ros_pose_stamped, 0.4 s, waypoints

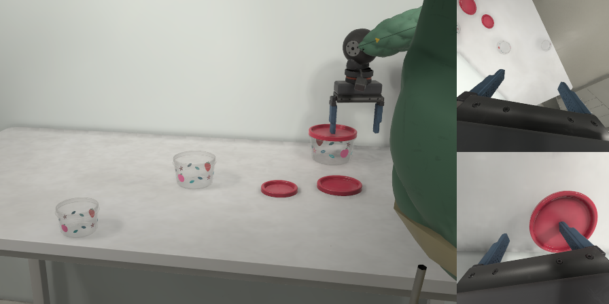R 860 -586 834, 0 0 -100, 50 87 1, 102. L 909 57 1288, 0 0 -100, 0 100 0, 110. Camera -101 456 1234, 78 -53 -32, -56 -83 0
right_pose: {position: {x: 0.8598, y: -0.5859, z: 0.8344}, orientation: {x: 0.260, y: 0.966, z: 0.003, w: 0.001}}
right_gripper: {position: 0.1023}
left_pose: {position: {x: 0.9087, y: 0.0574, z: 1.2877}, orientation: {x: 0.001, y: -1.000, z: -0.001, w: 0.001}}
left_gripper: {position: 0.1100}

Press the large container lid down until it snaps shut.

right_pose: {position: {x: 0.8584, y: -0.5854, z: 0.8181}, orientation: {x: 0.260, y: 0.966, z: 0.000, w: 0.001}}
right_gripper: {position: 0.1025}
left_pose: {position: {x: 0.9080, y: 0.0574, z: 1.2881}, orientation: {x: 0.001, y: -1.000, z: -0.001, w: 0.001}}
